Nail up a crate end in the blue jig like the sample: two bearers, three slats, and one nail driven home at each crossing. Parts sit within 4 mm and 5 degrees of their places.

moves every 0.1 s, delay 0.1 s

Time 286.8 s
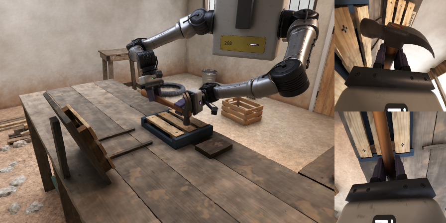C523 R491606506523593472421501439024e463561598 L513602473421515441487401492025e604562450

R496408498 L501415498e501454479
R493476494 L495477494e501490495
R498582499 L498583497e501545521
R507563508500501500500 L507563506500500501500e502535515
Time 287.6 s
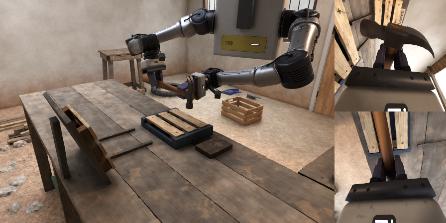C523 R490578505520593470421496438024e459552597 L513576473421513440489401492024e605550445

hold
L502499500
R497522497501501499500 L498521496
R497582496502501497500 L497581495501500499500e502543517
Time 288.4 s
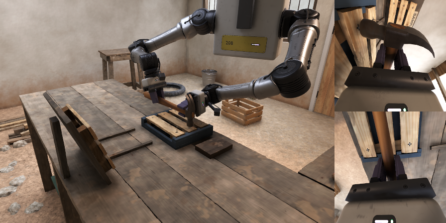C523 R492595506523594473421502438024e462559597 L515593474422517440486402490024e605559449

R496556497 L496556496e501531514
R505584506 L505583503e501546521
R507487508499500500500 L508486507498500501500e500494497
R498400499498500503500 L502406500499499502500e500450478
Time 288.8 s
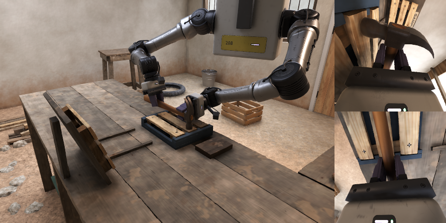C523 R493599507523593472421501439024e462558598 L515597474421517441486401490024e605558448

R493415496 L496415495
R497470499 L499468498499501501500
R503500504
hold
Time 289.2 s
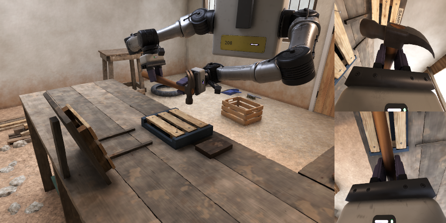C523 R491577505521593471421498438024e459551595 L514575473421515440488401491024e605547444

B501500500
B509496500
B522491500
L498499499499500501500 B532487499
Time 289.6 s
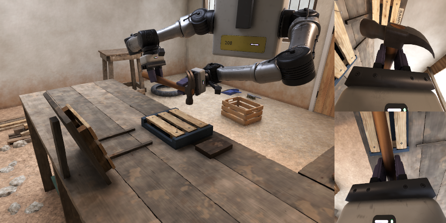C523 R490577505521593471421498438024e458551595 L513575472421515440488401490024e604547443

B533486499
R497499499500501500500 L498498498 B524490500
R501502502
hold
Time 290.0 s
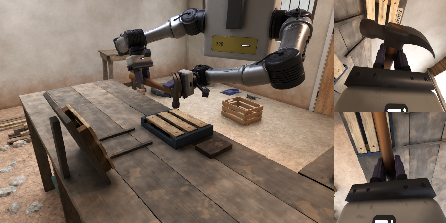C523 R477576496520593470421497439024e446551587 L500574464421514440489401491024e592547435

hold
hold
hold
hold
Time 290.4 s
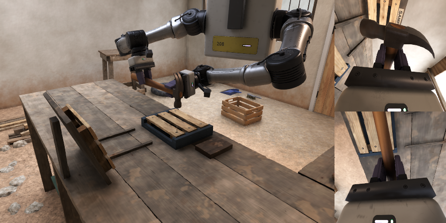C523 R479577497520593471421498438024e447551587 L501575465421514440489401491024e593547435

hold
hold
hold
hold
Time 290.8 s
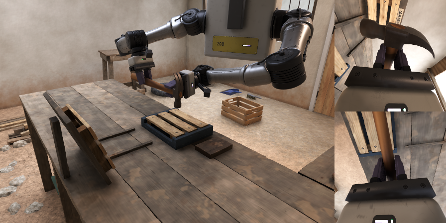C523 R479577497520593471421498438024e447551587 L502575465421514440489401491024e593547435

R499494500500500500500 L498494500
R498490501499501501500 L497490500
R498492500 L497492499
R499507499 L499507499
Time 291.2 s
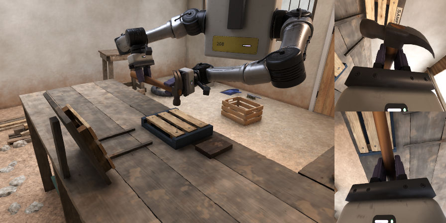C523 R478574497519593470421497439024e446549587 L501572465421514441489401491024e592546435

R500561498 L500561499e501533512
R500614499 L500613500e500561527
R502556503 L502555504499500500500e499530514
R502439503 L502441504e498467486
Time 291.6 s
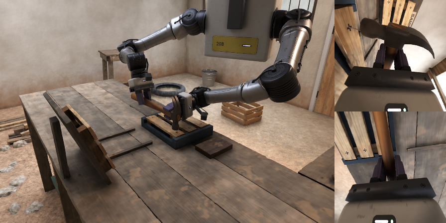C523 R478604497520593471421498439023e450558590 L500598464420510441491401495027e593560440

R498396498 L500404499e501449478
R497437497 L498436497e500465487
R500483500 L500483500
L503499503
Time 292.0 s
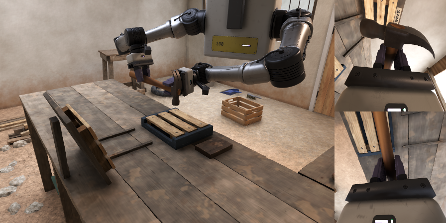C523 R478574496519593470421496439024e446549587 L500572464421514440489401491024e592546435

hold
R498527497 L498526498
R499588498500500499500 L499586498499500500500e501548518
R503599502 L504597503e500552523
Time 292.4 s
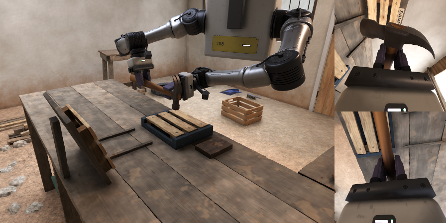C523 R477583496519593469421496439024e447551588 L500581464421513440490401491024e593549436

R505501504 L505499505499500499500e499499500
R500414500 L501420500e499454481
R496476495 L497476495e501490495
R498581497500501499500 L499581497e501546521
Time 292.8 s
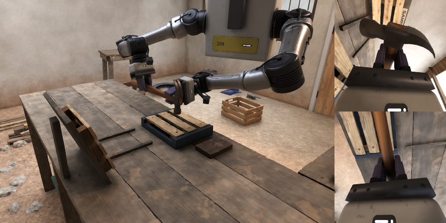C523 R477585495519593469421496438024e448553589 L500583463421513440489401493024e593552437

R506555507 L506555506e501530513
R505442507 L505442506e498468487
R496425498 L499429498
R494524494 L495523493e501515506
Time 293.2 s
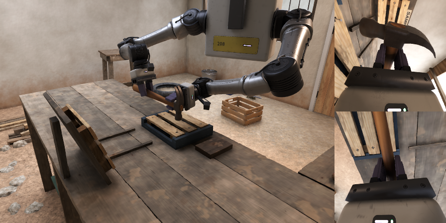C523 R480585497520593469421497439024e449555589 L502582465421514440489401492024e593554438

R501588502 L502588501e501548522
R507514508 L508514508e500507503
R501414502 L504419502e499455481
R495457495 L497457493e501479490
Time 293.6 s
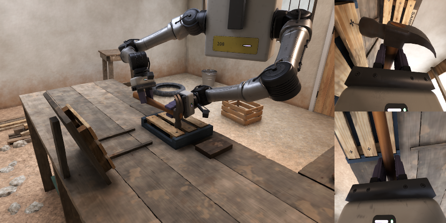C523 R480586498520593470421497439024e448554589 L502584466421514441488401492024e593552437

R495568496 L496567494501499500500e501538518
R504572507 L505572505e501539517
R506466508 L508466507e500481491
R497416498 L501422499e501459481
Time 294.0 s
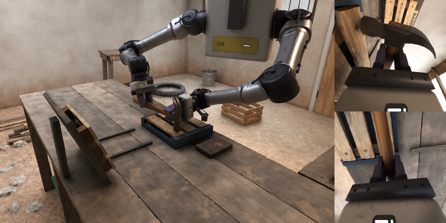C523 R480601498521593470421498439024e451560590 L502598466421515440487401493024e592561441

R493498494 L494498493e501501500
R498589500501501499500 L499588498e501548522
R507537509 L508536507500500500500e501519508
R503425505 L505425504e499458482
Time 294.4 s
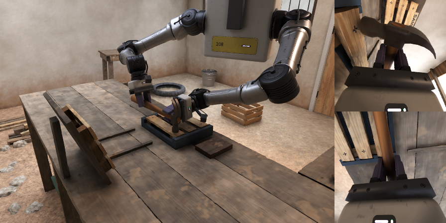C523 R480602498521593469421498439024e450559590 L502599466421515441486401493024e592560440

R495439496501500500500 L497441496
R494547494 L494546494e501527512
R503584504 L503583503500500500500e502545520
R508491508 L508490508e500494497
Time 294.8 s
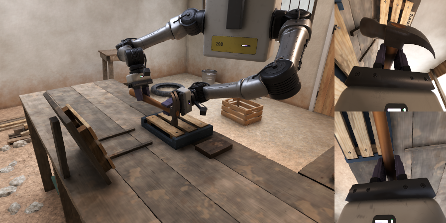C523 R477601495521593470421498439024e449557589 L500599463421516441488401490024e593557439

R499412500 L502418500e500455480
R493477494501500499500 L494477494e501491495
R497583498 L497583497501500500500e501545521
R507556508 L507557506e502530513
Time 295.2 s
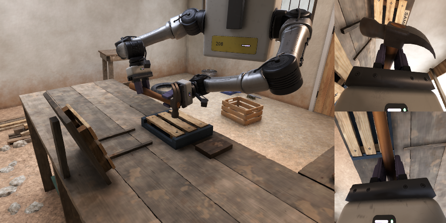C523 R477601495521593470421499438024e450560589 L499599463421516441487401490024e593560440

R506443506 L506442506e500469486
R496426497 L499429497e501464483
R493523494 L494522493e501513506
R500589502 L501588501e501549523
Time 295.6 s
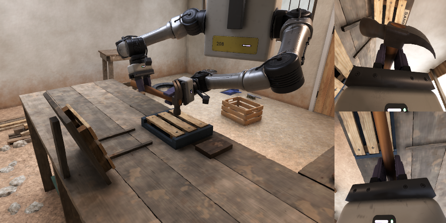C523 R477586495521593470421498438024e448553589 L500583463421516440487401491024e593551437

R508515509 L508515508499500501500e500509504
R502411502499501501500 L504414502499499501500e499455480
R495408496499500502500 L497407494e500455481
R496460498 L497459496e500479492
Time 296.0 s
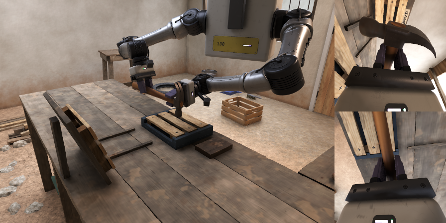C523 R478578496520593469422496438024e447551588 L501575464421514440488401492024e593548436

R502497504 L503496502
R503502504
R498503499 L499502497
R495549497501501499500 L496549495501500500500e502528510
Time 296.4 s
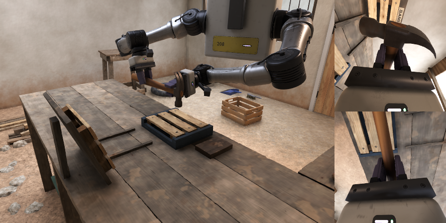C523 R479577497520593470422497438024e447551588 L501575465421515441488401492024e593548435

R497610498503502497500 L497611496503500498500e502559525
R502579503504501497500 L502579501e501541518
R502465504 L503464502e499480491
R497416499 L500424498504499500500e501459481
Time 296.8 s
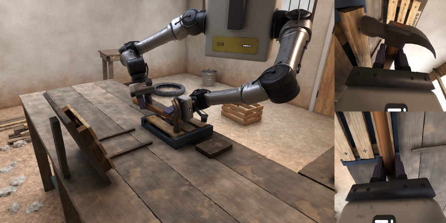C523 R479602497523593472421501439024e451561589 L501599465421518441485402490024e593561441

R495500496 L496500495e502502500
R499589500 L500588498e502549523
R506537507 L507536506e501520509
R503424505 L505425504e498458482
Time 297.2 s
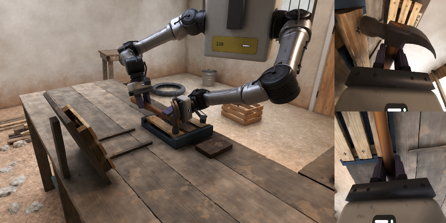C523 R479603497523593472421501439024e451560589 L501600465421519442484402490024e593560440

R496440497 L498442496
R494549495 L495547493e501528513
R502584505 L503583502e502546521
R507492509 L508491507e500495498
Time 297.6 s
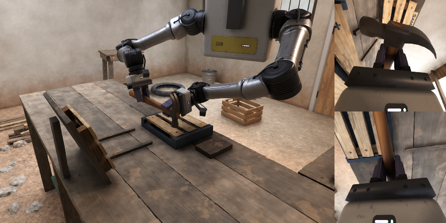C523 R479605496523593472421501439024e451561589 L500601464420517442486401490025e593562441

R499412501 L502418500e499455480
R493477495 L495476493e501491495
R496583498 L497583496e501547522
R506557508 L507557505e501531514
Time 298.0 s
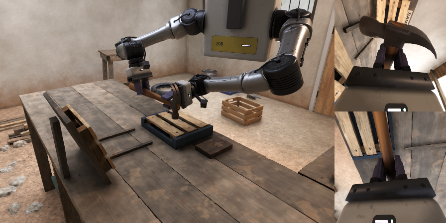C523 R476594494522593472421500438024e448555588 L498592462421518442486402488024e593553437

R505444507 L507442505e499469486
R496425497 L499428496
R493523494 L494522492e501515507
R500590503 L501588500e501549523
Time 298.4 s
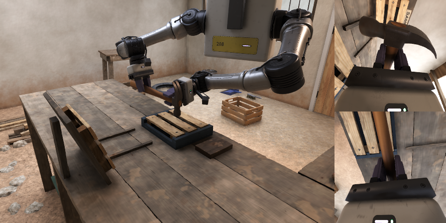C523 R476592494522593472421500438024e449557588 L498590462421519442486402488024e593556438

R507516509 L508515508e500508504
R501415503 L504417502e498455481
R494458495 L495457493e501481491
R495569496 L496568494e501539518
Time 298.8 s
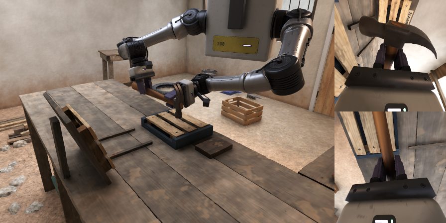C523 R478583496522593471422500438024e448555588 L501581464421518441486402489024e593553437

R505574507 L506573504
R507468509 L508466507e500482492
R496416499 L500420498e500458481
R491500494 L493498492e500501501
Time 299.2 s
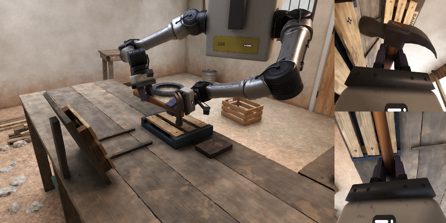C523 R480589497523593472422501438024e450558589 L502587466421519441485402488024e593557439

R498590500 L499589498e501549523
R508538509501501500500 L509536507499499501500e501521509
R504425506499501502500 L506422504497499503500e499462483
R494400497 L496401495e501452479
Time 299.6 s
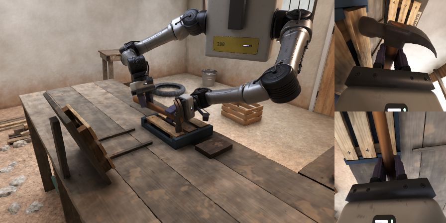C523 R480590498522593471421499438024e449556588 L502588466421517441487401490024e593555438

R494450497 L495448494499500502500e500474490
R501493503501501500500
L505502503
L500500498
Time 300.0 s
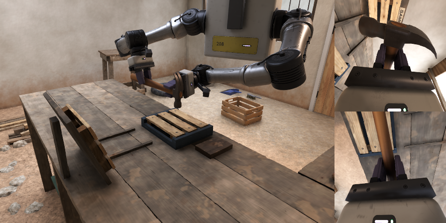C523 R479577497521593471421498438024e447551587 L502575465421516441487401490024e593548435

R495538497501501499500 L496536495500500501500
R496600498502502498500 L496598496501500499500e502553522
R501596504503501497500 L502594501502500498500e500548523
R502491505 L503489503e498493498
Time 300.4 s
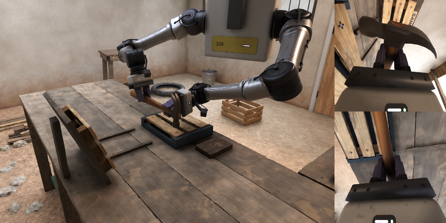C523 R478602496522593472421500439024e450558589 L500601464420518442486402488024e594558439

R497413500502501500500 L499417498e499455480
R494478497 L495478495e500490495
R498584499 L499583497e501546522
R506558507501501500500 L508557506499500502500e502533514
